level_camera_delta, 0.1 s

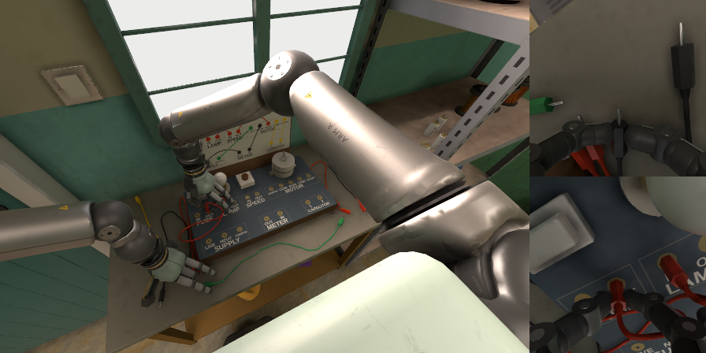R -194 595 382, 4 98 -17, 100 -5 0, 5, tips 0 -12 143, 23 81 144, 0 10 146, -23 78 145. L -236 653 176, 15 99 -3, -97 15 17, 7, tips 0 14 129, 23 -88 140, 0 -10 131, -23 -85 141. Base. Head -24 49. Camera 663, 0 76 65, 100 0 0

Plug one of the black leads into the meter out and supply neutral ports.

R501509499500500500495t500527485i500500500m500459471r500500500 L499491501500500500493t500497499i500504503m500505498r500506503 B500500500
